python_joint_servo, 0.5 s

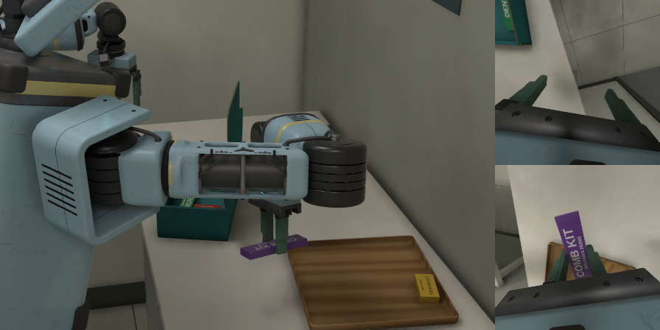R joints 111 58 -107 119 87 -87 78, 383 -301 133, -13 -14 -98, 27 95 -18, 34. L joints 104 49 -83 79 87 -94 54, 560 358 209, -1 1 -100, -42 91 1, 110. Torso joints 471. Base. Camera -653 -1102 937, 69 58 -44, 65 -76 1
right.servo_j([1.936, 1.007, -1.871, 2.071, 1.518, -1.523, 1.354])
right.gripper.move(0.034)
left.servo_j([1.821, 0.852, -1.449, 1.376, 1.513, -1.645, 0.951])
left.gripper.move(0.110)
torso.move(0.471)
base.move(0.000, 0.000, 0.000)

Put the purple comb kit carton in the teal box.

right.servo_j([1.963, 0.573, -1.795, 1.968, 1.822, -1.714, 1.250])
right.gripper.move(0.032)
left.servo_j([1.822, 0.852, -1.449, 1.376, 1.513, -1.645, 0.950])
